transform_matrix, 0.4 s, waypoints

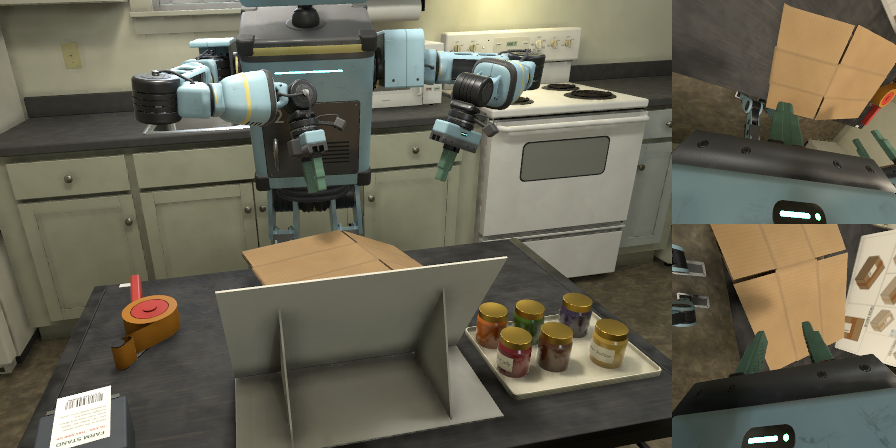R 347 1 977, 35 14 -93, 86 35 38, 50. L 328 300 982, 14 -35 -93, 35 -86 38, 0. Base. Camera 1488 -23 1362, -92 5 -39, 7 100 -3
right matrix: -0.374 0.859 0.351 0.347 0.928 0.345 0.144 0.001 0.002 0.379 -0.925 0.977; gripper: 0.050
left matrix: 0.924 0.354 0.145 0.328 0.383 -0.856 -0.347 0.300 0.001 0.376 -0.927 0.982; gripper: 0.000
base: 0.000 0.000 0.000

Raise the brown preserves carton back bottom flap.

right matrix: -0.371 0.743 0.558 0.313 0.929 0.297 0.223 -0.028 0.000 0.601 -0.800 0.865
left matrix: 0.924 0.354 0.145 0.328 0.383 -0.856 -0.347 0.300 0.002 0.376 -0.926 0.982; gripper: 0.001
